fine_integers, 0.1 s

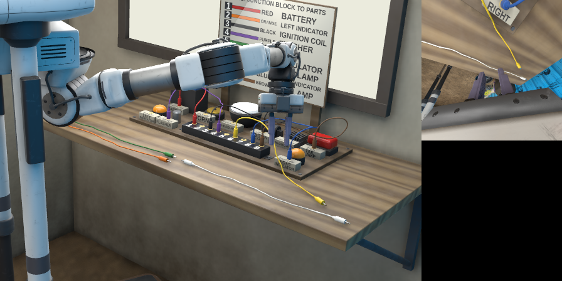R 772 -102 123, -17 -31 -93, 88 -47 -1, 28. Base. Camera -218 -1372 727, 49 80 -36, 86 -51 5
77249,-10158,12252,25008,15110,-4709,2818,0,0,0

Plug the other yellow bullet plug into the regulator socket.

78357,-13329,11525,23221,15553,-6012,2818,6,-3,0
